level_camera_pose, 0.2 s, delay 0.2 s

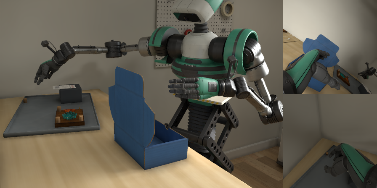R -505 294 1309, -46 83 -33, -58 0 82, 19, tips 15 23 124, 15 71 125, 6 43 74, -10 40 66, -21 39 59. L 138 219 962, -86 15 49, 51 22 83, 96, tips 15 12 123, 21 -106 124, 4 -106 125, -13 -107 122, -28 -104 102. Base. Camera 430, 0 26 97, 100 -1 0
R374573577454583467442500582019t500500500i500500500m500500500r500500500l500500500 L535555490414515549551522583096t500500500i500500500m500500500r500500500l500500500 B500500500

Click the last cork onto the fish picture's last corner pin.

R363586587446582482468500595020t500501500
